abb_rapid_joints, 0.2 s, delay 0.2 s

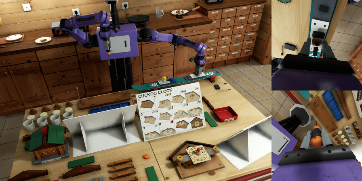R joints 140 29 77 94 90 126 -48, 408 -80 426, -1 0 -100, 93 -38 -1, 33. L joints 144 111 45 91 -66 -121 125, 353 631 98, 0 0 -100, -99 -13 0, 41. Torso joints 737. Base. Camera 1928 -30 1078, -82 7 -57, 13 99 -6
T_ROB_R: MoveAbsJ [140.2,29.1,77.4,93.5,90.0,125.7,-48.4], vmax, fine, tool0;
T_ROB_R: g_MoveTo 32.7;
T_ROB_L: MoveAbsJ [144.3,111.3,45.4,91.4,-65.6,-121.2,125.0], vmax, fine, tool0;
T_ROB_L: g_MoveTo 40.6;
Set_torso [737.0];
Set_base [0.0,0.0,0.0];

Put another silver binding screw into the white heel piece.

T_ROB_R: MoveAbsJ [140.2,29.1,77.4,93.4,90.0,125.7,-48.4], vmax, fine, tool0;
T_ROB_R: g_MoveTo 0.4;
T_ROB_L: MoveAbsJ [141.7,100.7,45.5,96.9,-56.4,-120.7,130.7], vmax, fine, tool0;
Set_base [0.2,0.0,0.0];
